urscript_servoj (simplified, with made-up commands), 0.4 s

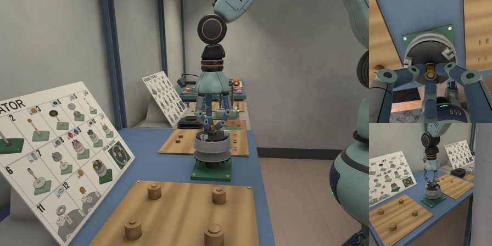R joints -19 13 117 -4 42 136, 387 137 134, 2 0 -100, -40 -92 -1, 18, tips 0 -17 146, 15 8 147, -15 9 146. Torso joints 287. Base. Camera 97 788 342, 48 -83 -27, -87 -49 -4
servoj([-0.3393, 0.2343, 2.0472, -0.0680, 0.7255, 2.3696])
rq_move(223)
set_thumb([0.000, -0.017, 0.146])
set_index([0.015, 0.008, 0.147])
set_middle([-0.015, 0.009, 0.146])
set_torso([0.287])
set_base([0.000, 0.000, 0.0000])

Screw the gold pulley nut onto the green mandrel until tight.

servoj([-0.3422, 0.2315, 2.0510, -0.0772, 0.7203, 1.7695])
rq_move(209)
set_thumb([0.000, -0.020, 0.146])
set_index([0.018, 0.010, 0.147])
set_middle([-0.018, 0.011, 0.146])
